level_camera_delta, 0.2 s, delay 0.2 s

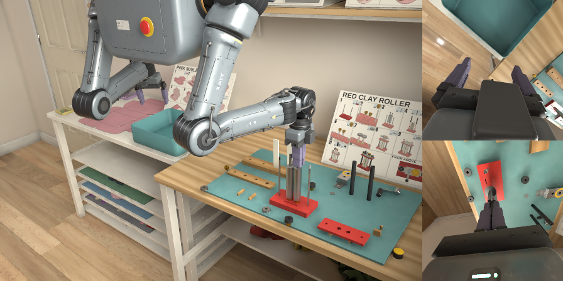R 234 601 1069, 0 100 1, 65 0 76, 8. L -273 517 1511, 6 97 25, 98 -2 -19, 94. Base. Camera 783, -3 43 90, 100 7 0

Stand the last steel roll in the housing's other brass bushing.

R500504499500500500515 L500500500 B500500500
